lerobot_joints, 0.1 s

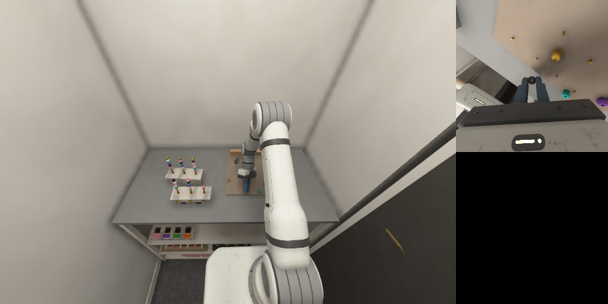R joints -2 50 103 5 64 -45, 464 35 892, -59 6 -81, 53 -72 -45, 14. Torso joints 581. Base. Camera 6 148 1617, 72 -2 -69, -3 -100 0
{"j1.pos": -2.2, "j2.pos": 49.5, "j3.pos": 102.7, "j4.pos": 5.5, "j5.pos": 63.8, "j6.pos": -44.6, "grip.pos": 13, "t1.pos": 580.9, "forward.pos": 0.0, "left.pos": 0.0, "turn_left.pos": 0.0}

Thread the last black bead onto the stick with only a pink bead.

{"j1.pos": -0.8, "j2.pos": 48.2, "j3.pos": 105.4, "j4.pos": 13.5, "j5.pos": 60.4, "j6.pos": -54.7, "grip.pos": 11, "t1.pos": 580.9, "forward.pos": -0.1, "left.pos": 0.0, "turn_left.pos": 0.0}
